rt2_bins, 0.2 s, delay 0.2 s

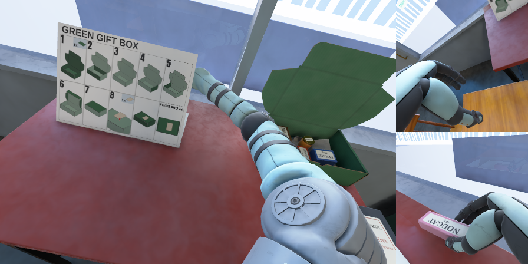R 720 -461 848, 43 61 -67, 81 -59 -1, 26, tips 12 18 104, 18 56 105, 3 55 105. L 457 359 1083, 0 0 -100, -94 35 0, 53, tips 13 -7 104, 18 -72 105, 3 -72 105. Base. Head -45 35. Camera 182 -62 1271, 42 -58 -70, -69 -71 17

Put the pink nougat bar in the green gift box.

0 118 121 135 128 128 128 221 127 127 129 128 128 128 128 129 129 128 128 128 128 128 128 89 128 128 128 128 128 128 128 128 128 128 128 128 128 128
